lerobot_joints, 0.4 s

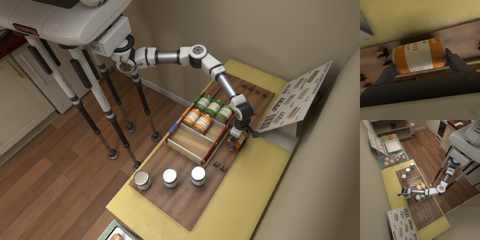R joints -27 93 98 69 85 84 -30, 869 -74 62, 0 0 -100, -19 -98 0, 101. Torso joints 678. Base. Camera 905 -682 1093, -28 48 -83, 91 42 -6
{"j1.pos": -27.5, "j2.pos": 92.8, "j3.pos": 97.8, "j4.pos": 69.0, "j5.pos": 84.7, "j6.pos": 83.7, "j7.pos": -30.2, "grip.pos": 92, "t1.pos": 677.8, "forward.pos": 0.0, "left.pos": 0.0, "turn_left.pos": 0.0}

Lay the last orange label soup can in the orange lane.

{"j1.pos": -27.9, "j2.pos": 96.6, "j3.pos": 95.3, "j4.pos": 69.4, "j5.pos": 82.0, "j6.pos": 87.3, "j7.pos": -30.2, "grip.pos": 83, "t1.pos": 677.9, "forward.pos": 0.0, "left.pos": 0.0, "turn_left.pos": 0.0}
